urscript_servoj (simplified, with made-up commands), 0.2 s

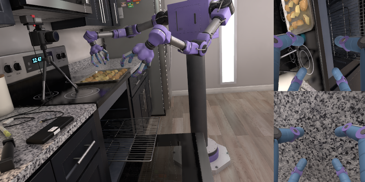R joints 8 78 67 131 -144 55, 359 -775 478, -30 10 -95, 89 -33 -32, 99, tips 0 -59 179, 60 0 179, 0 59 179, -60 0 179. L joints 45 -13 67 77 -118 26, 722 -68 511, 9 -75 -66, -83 31 -47, 100, tips 0 59 179, 60 0 179, 0 -60 179, -60 0 179. Camera 1641 785 712, -71 -65 -27, -64 76 -12
right: servoj([0.1332, 1.3556, 1.1772, 2.2923, -2.5131, 0.9598])
right: rq_move(126)
right: set_thumb([0.000, -0.059, 0.179])
right: set_index([0.060, 0.000, 0.179])
right: set_middle([0.000, 0.059, 0.179])
right: set_ring([-0.060, 0.000, 0.179])
left: servoj([0.7849, -0.2289, 1.1725, 1.3512, -2.0581, 0.4585])
left: rq_move(125)
left: set_thumb([0.000, 0.059, 0.179])
left: set_index([0.060, 0.000, 0.179])
left: set_middle([0.000, -0.060, 0.179])
left: set_ring([-0.060, 0.000, 0.179])

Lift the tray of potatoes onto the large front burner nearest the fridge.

right: servoj([0.1329, 1.3544, 1.1749, 2.3021, -2.5343, 0.9727])
right: rq_move(125)
right: set_middle([0.000, 0.060, 0.179])
